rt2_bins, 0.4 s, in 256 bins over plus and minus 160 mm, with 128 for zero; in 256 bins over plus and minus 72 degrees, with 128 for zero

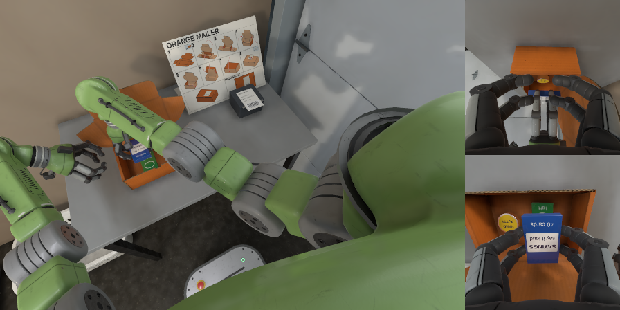R 598 75 917, -1 -1 -100, -1 100 -1, 52, tips 18 -34 147, 18 34 146, -18 34 146, -18 -34 147. L 591 193 922, 0 -64 -77, 100 -1 0, 26, tips 18 21 131, 18 -21 130, -18 -21 130, -18 21 130. Base. Camera 95 -29 1547, 44 -24 -86, -47 -88 0

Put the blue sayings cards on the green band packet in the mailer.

0 128 128 121 129 128 128 179 128 128 128 128 128 128 128 128 128 128 128 128 128 128 128 128 128 128 201 128 128 128 128 128 128 128 128 128 128 128 128 128 128 128
